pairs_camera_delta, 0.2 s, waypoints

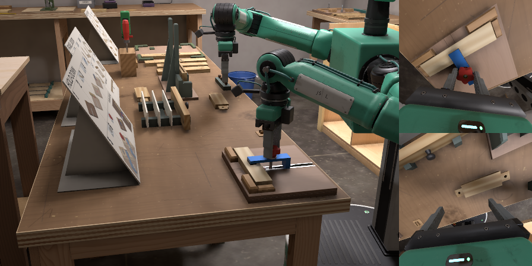R 89 -207 1585, 1 93 36, 3 -36 93, 110. L 177 40 1100, 1 93 36, 49 -32 81, 39. Base. Camera 503, -1 -93 -36

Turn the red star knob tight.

R: position x=+0 y=+0 z=+0 | L: position x=+0 y=+0 z=+0 rotation rx=+0.2 ry=+26.8 rz=+10.8 grip=-8 | base forward=+0 left=+0 turn_left=+0.0
